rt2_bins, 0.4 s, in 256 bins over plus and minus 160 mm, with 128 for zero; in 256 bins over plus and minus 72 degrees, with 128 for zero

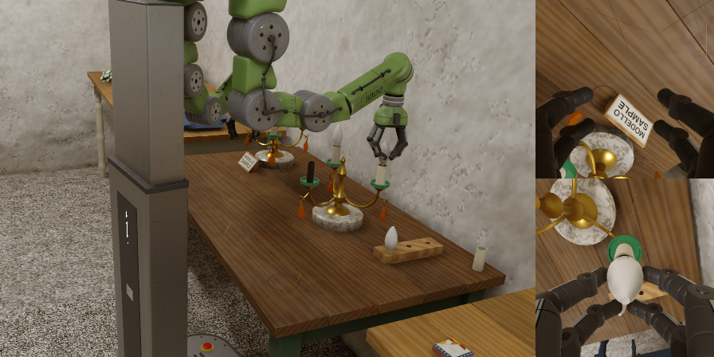R 541 -222 257, 0 0 -100, 89 -45 0, 29, tips 18 -22 147, 18 23 147, -18 10 143, -18 -11 143. L 440 407 160, 0 0 -100, -55 83 0, 63, tips 19 40 147, 18 -39 146, -18 -40 147, -18 40 146. Base. Camera -631 -1264 722, 55 76 -34, 82 -57 5

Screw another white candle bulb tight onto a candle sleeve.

0 135 126 128 128 128 185 190 128 120 130 128 141 131 128 129 128 128 127 128 128 128 128 128 128 128 126 128 128 128 128 128 128 128 128 128 128 128 128 128 128 128
